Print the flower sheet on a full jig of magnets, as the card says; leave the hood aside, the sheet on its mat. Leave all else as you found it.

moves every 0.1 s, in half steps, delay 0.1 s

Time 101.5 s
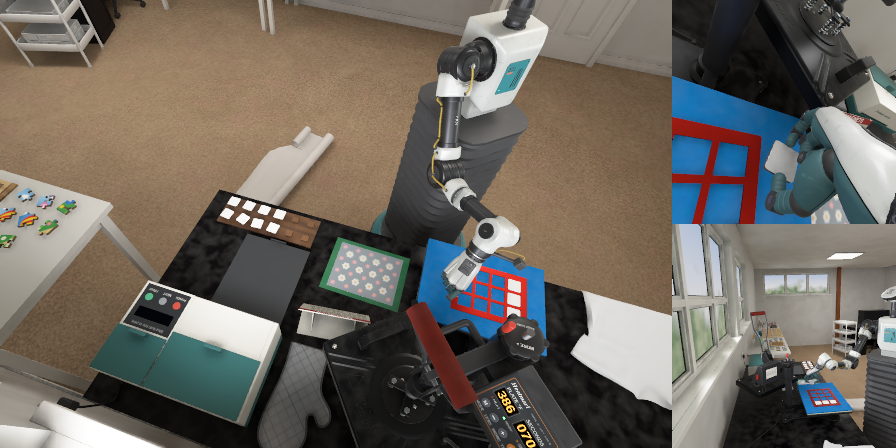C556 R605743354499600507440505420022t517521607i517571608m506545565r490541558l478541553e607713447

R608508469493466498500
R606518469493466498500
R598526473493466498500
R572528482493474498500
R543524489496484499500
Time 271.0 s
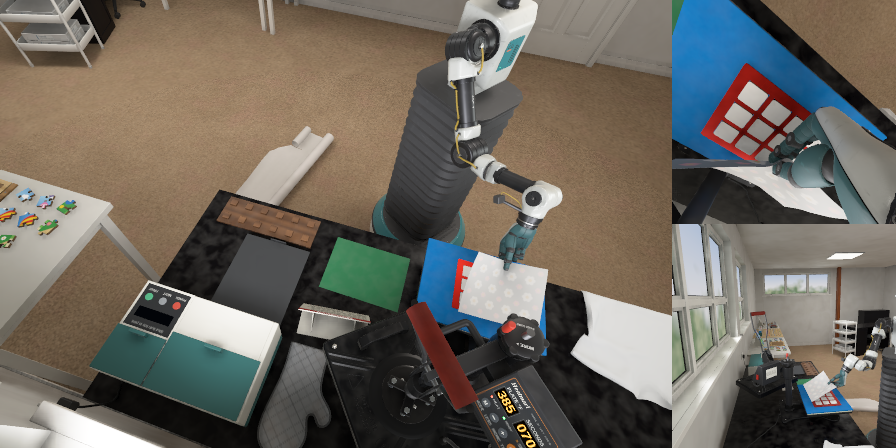C556 R638734370471537412511593536000t513540625i524547625m506552627r490541561l479540555e625712473

R502528508
R502524508
R502522510
R502520508
R502514506
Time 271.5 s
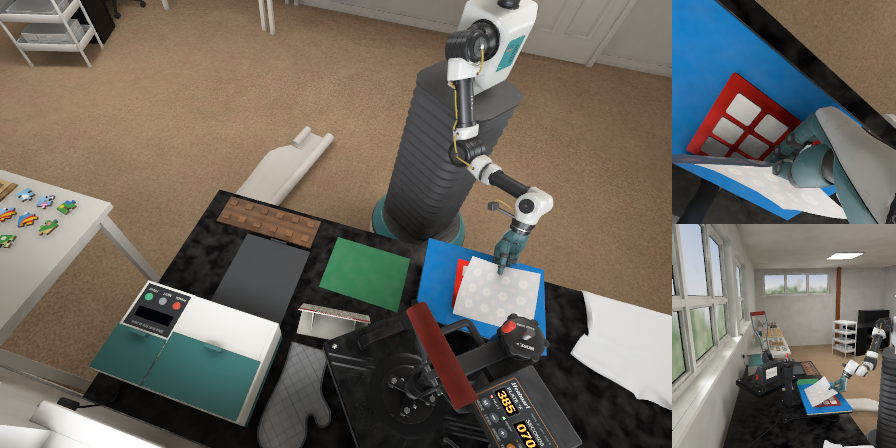C556 R638742371471537412511593536000t513540625i524547625m506552627r490541561l479540555e625713475

R502508504
R500502504
hold
hold
hold
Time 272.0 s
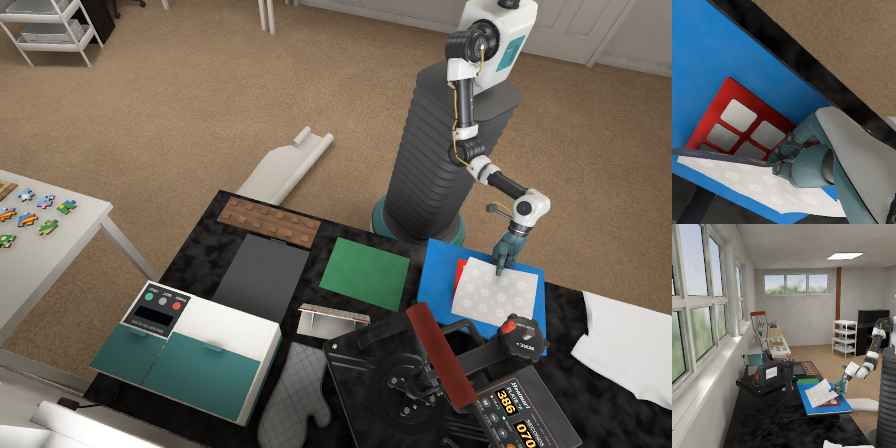C556 R638744372471537412511593536000t513540625i524547625m506552627r490541561l479540555e625714475

hold
R500496508
R500496512t502511497i498496499m500495497
Rt502507498i499500500m500498498r500500501l500499501
R500496506t502499499i501510502m500505499r500500502l501499503
